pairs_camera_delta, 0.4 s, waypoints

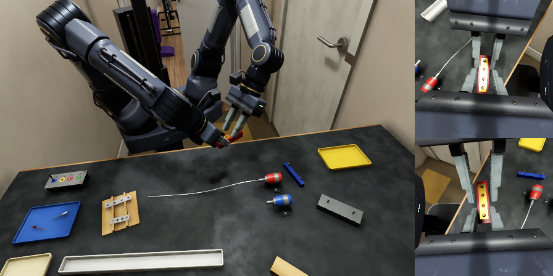R 44 6 699, 56 34 75, 57 50 -65, 24. L 70 -24 697, -41 85 32, -56 -51 65, 30. Base. Camera 578, -8 -75 -66

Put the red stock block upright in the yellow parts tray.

R: position x=+5 y=+5 z=-5 rotation rx=+0.2 ry=+1.1 rz=+1.0 grip=-24 | L: position x=+12 y=-46 z=-10 rotation rx=+0.0 ry=+0.1 rz=+0.0
